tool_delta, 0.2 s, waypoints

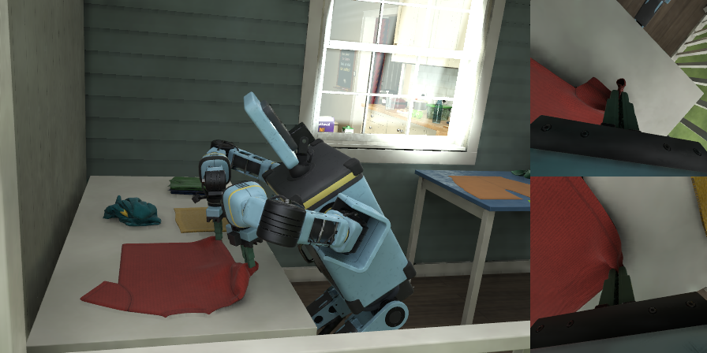R -115 669 1653, 11 99 2, 20 -4 98, 3. L 3 626 1355, 25 97 6, 63 -12 -77, 3. Base. Camera 1514, 2 26 97, 100 -8 0

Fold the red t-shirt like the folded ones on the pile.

R508497497499498516498 L483492489501499484497 B500500500
